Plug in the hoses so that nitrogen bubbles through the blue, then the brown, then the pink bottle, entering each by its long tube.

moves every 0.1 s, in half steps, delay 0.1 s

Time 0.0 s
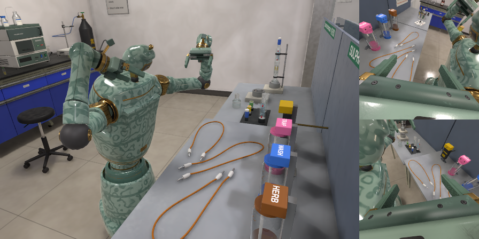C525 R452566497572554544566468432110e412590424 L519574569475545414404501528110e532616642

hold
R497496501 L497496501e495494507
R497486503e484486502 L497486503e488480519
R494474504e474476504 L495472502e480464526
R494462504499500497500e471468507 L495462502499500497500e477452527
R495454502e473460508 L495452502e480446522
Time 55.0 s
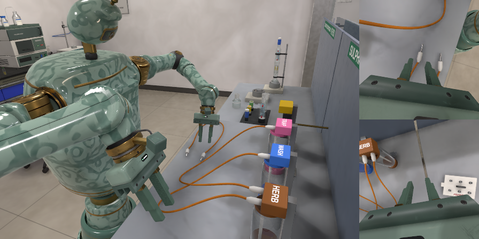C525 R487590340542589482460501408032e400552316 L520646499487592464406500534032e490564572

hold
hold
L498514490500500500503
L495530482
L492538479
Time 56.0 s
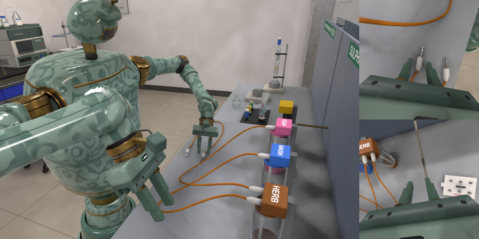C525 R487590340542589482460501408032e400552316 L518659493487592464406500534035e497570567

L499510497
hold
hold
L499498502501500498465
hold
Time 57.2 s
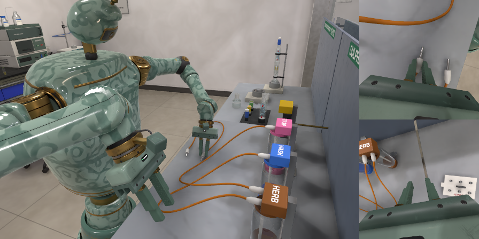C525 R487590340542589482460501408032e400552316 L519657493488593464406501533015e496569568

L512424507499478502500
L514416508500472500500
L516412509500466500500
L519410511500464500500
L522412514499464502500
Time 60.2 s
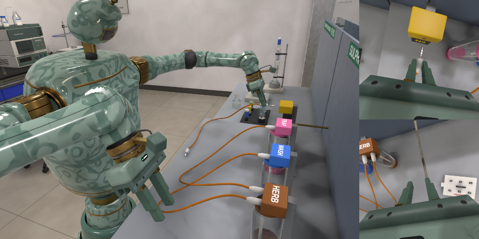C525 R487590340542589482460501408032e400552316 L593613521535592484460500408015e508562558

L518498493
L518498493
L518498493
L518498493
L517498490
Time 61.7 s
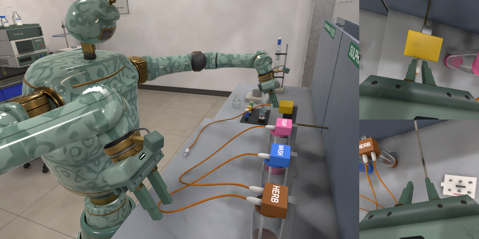C525 R486590340542589482460501408032e401552316 L605613516534593484460499408015e518562545

L508498497501500494500
L500498500500500496500
L493498501499500497500
L493498501
hold
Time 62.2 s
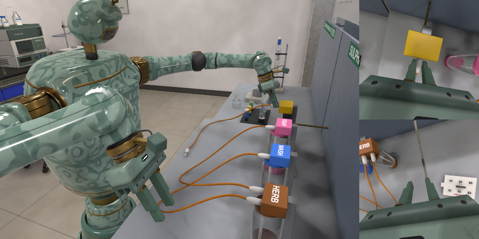C525 R487590339542589482460501408032e400552316 L605613516536592485460500408015e516562548

hold
L496498498500500500517
L498496499502500501500
L489480504502502501500
L477466508500504500500
L455460509500512500500
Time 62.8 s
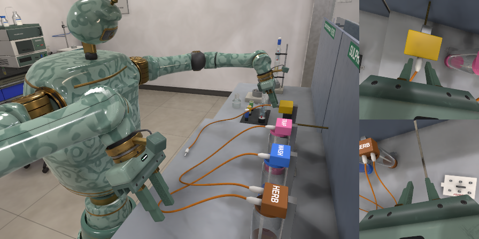C525 R487590339542589482460501408032e400552316 L603610517535592486460501408032e515561550

L430462505499522502500
L411476499499532502500
L401494492499536502500
L397506490501538503500
L397514490501538503500
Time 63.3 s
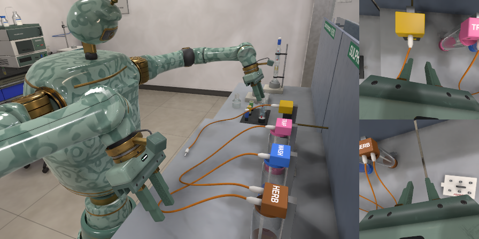C525 R487590340542589482460501408032e400552316 L581604516530593477438501422032e500560565

L399524491499538502500
L402534490499540502500
L404540491499540502500
L405546492499538502500
L409550493501538503500
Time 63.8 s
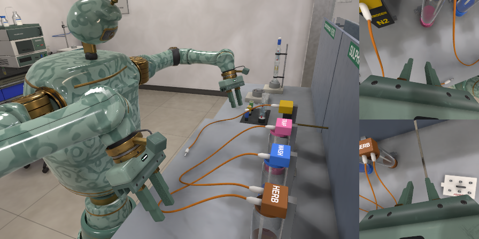C525 R487590340542589482460501408032e400552316 L555612514520593469414501449032e484560575

L409554493501538503500
L412554492499538502500e462502516
L414556493499538502500e466504514
L414556493499538502500
L413556495501538503500
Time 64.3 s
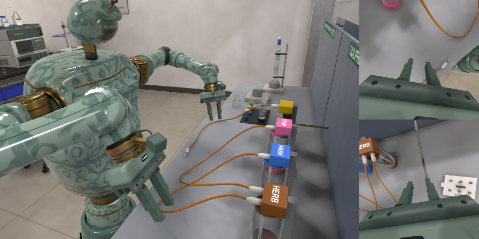C525 R487590340542589482460501408032e400552316 L530627512507593464401501483032e474560579

L417554495502538501500
L420552494500536500500
L428546495499530502500
L438538497500526500500
L451532498500520500500
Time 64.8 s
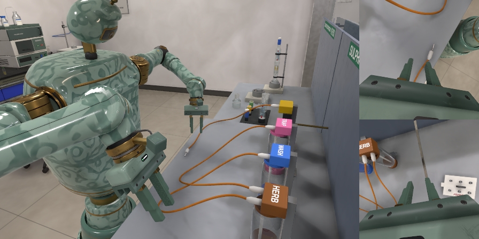C525 R487590340542589482460501408032e400552316 L509642510494593465401500516032e471558580

L461524499502512501500
L480512500502506501500
L494502499
hold
hold
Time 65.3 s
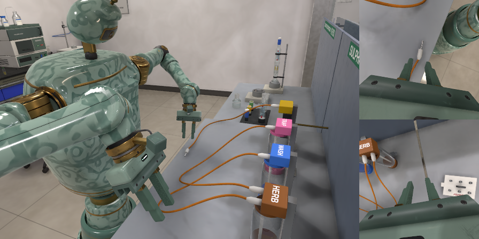C525 R487590340542589482460501408032e400552316 L502646510491594466403500524032e471558580

hold
hold
L502500501
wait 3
L495514491500500500503
L493528482
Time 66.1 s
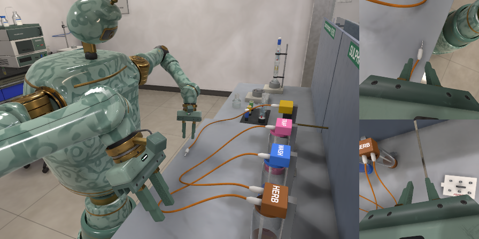C525 R487590340542589482460501408032e400552316 L502647509491594466403500524035e473559580

L492538477497500501500
L492542477
L492538483
L494532489
L497526492
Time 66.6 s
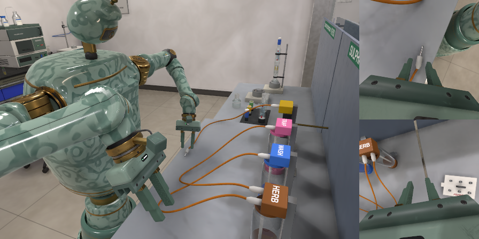C525 R487590340542589482460501408032e400552316 L500658504491593465403499524035e482563576

L500518496
L499508497
hold
hold
L499500502500500500465
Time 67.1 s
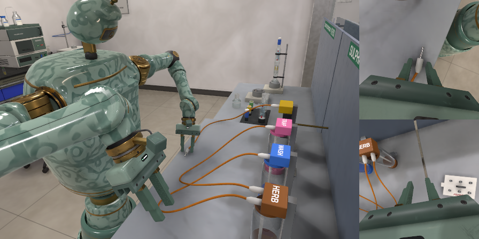C525 R487590340542589482460501408032e400552316 L500660503491593465403500524035e484564575

hold
hold
hold
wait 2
L502480496
L506456492501496498500
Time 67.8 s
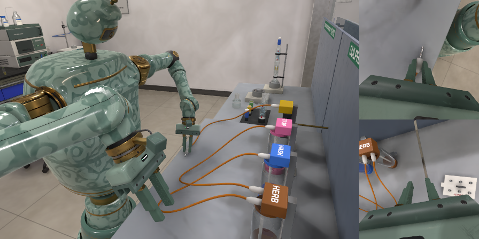C525 R487590340542589482460501408032e400552316 L500659503491593465403500524015e483564576

L513436490500488500500
L522422490500482500500e467486516
L539414491500476500500e467492516
L553410493500470500500
L552408485497468501500
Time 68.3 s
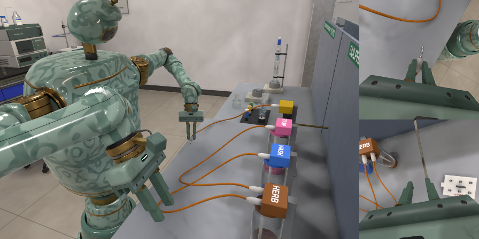C525 R487590340542589482460501408032e401552316 L509638501498593464400500505015e476561579

L546408474498466499500
L542410457500466500500
L536418442500466500500
L534430427500466500500
L532442416498466499500
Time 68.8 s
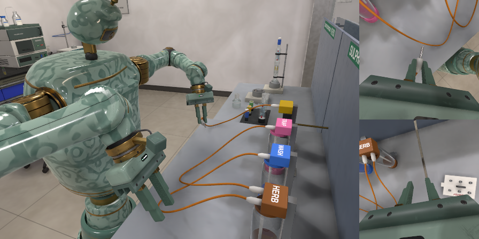C525 R487590340542589482460501408032e401552316 L520615488510593465404500473015e487561574

L529456408498466499500
L522470403498466499500e603488414
L514482402498466499500
L507494407499464497500
L508502412498462499500
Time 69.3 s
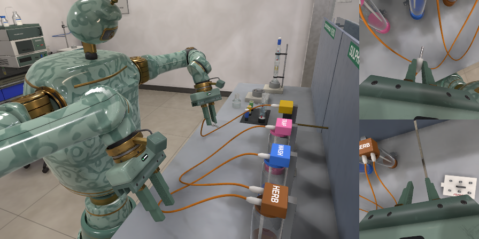C525 R487590339542589482460501408032e401552316 L526608461522593470418501443015e514559550

L516504418498462499500
L535504419500462500500
L552506420500464500500
L562508427498466499500
L566510439499468497500
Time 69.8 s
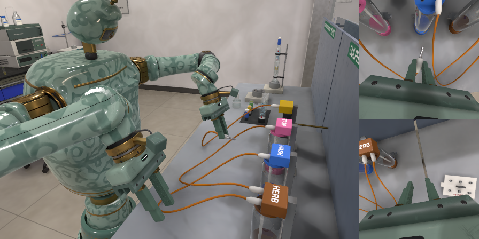C525 R487590339542589482460501408032e401552316 L537610439530593479443500418015e527559522

L563510455499472497500
L557510468499478497500
L548508479498484499500
L538506488500490500500
L521504496
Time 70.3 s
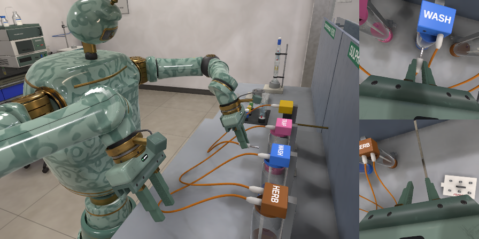C525 R487590339542589482460501408032e400552316 L551612430535593485459501409015e529561510

hold
L499498502
hold
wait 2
L508500497498498499500
L518500495
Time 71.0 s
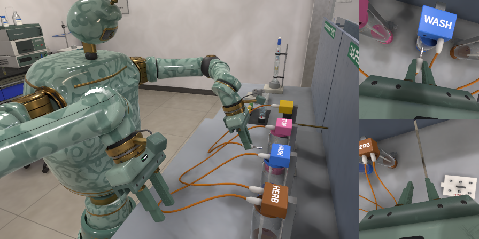C525 R487590339542589482460501408032e400552316 L552612430535592485460501409015e529561510

L521500492500498500500
L522498490
L522498490
L521498492
L521498492
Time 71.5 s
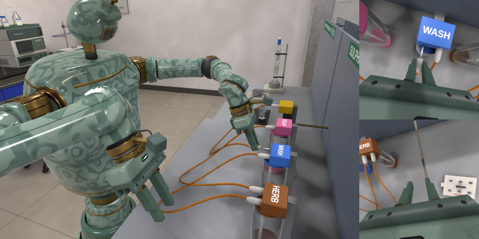C525 R487590339542589482460501408032e400552316 L558613427535592486461501408015e529561506

L522498490
L522498490499498497500
L526498490498500495500
L529498489
L532496487498500495500
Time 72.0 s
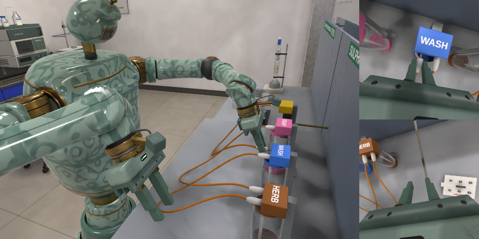C525 R486590340542589482460501408032e400552316 L563613425535593486461500408015e529561503

L537498485497500492500
L534498486
hold
hold
L518498493
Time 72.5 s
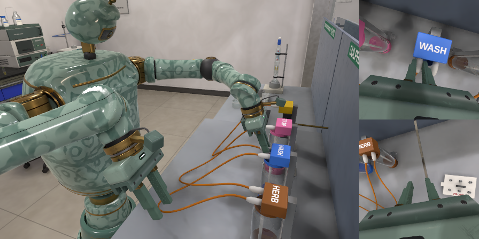C525 R486590340542589482460501408032e400552316 L565613424534593486461501408015e529561501

L510498498496500494500
L502498501497500497500
L495498502
L492498503
hold
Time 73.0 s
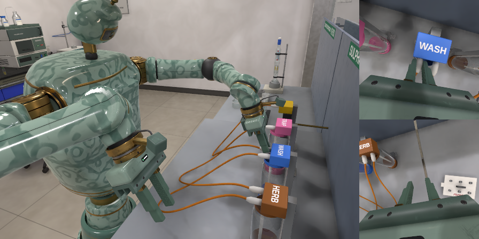C525 R487590339542589482460501408032e400552316 L565613424535592485461500408015e529561503

hold
L497498501500500500517
L497496501
L491484505
L481468509
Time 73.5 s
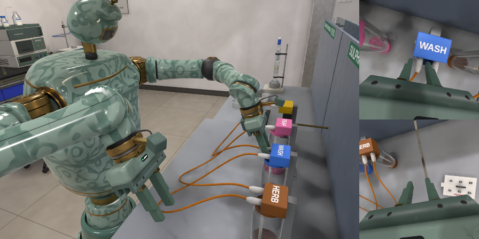C525 R487590340542589482460501408032e400552316 L564612425535592485461500408032e529561503

L467452516
L452444521
L441446527
L432450532
L437458529
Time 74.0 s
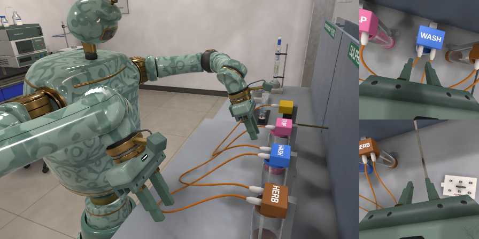C525 R487590339542589482460501408032e400552316 L553599430536592485461500408032e528552511

L445466526
L455472520
L465478515
L481488509
hold
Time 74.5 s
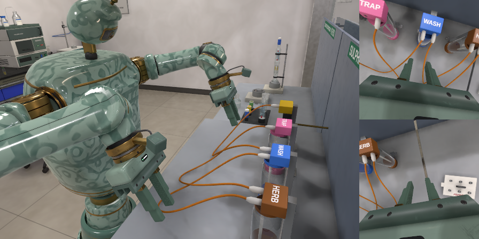C525 R487590340542589482460501408032e400552316 L540591435536592485461500408032e527548515

hold
hold
L497498501
hold
hold
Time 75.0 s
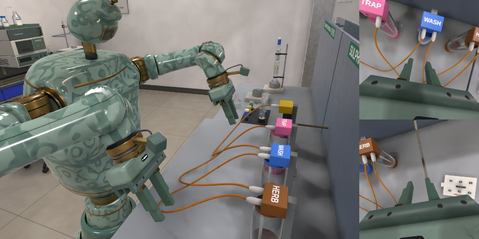C525 R487590339542589482460501408032e400552316 L540590436535592485461500408032e527547515

L500500500
hold
hold
hold
hold
